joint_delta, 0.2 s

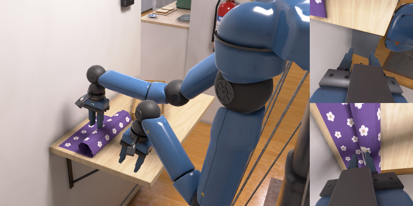R joints -4 38 62 -1 -96 99, 666 -178 74, 7 -1 -100, -99 9 -7, 26. L joints -33 0 123 -8 -108 -66, 415 34 103, 28 -3 -96, -96 8 -28, 50. Torso joints 725. Base. Camera 28 864 828, 30 -83 -48, -93 -36 3

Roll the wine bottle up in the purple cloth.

R501516470499516499501 L500501500500499500500 B500500500
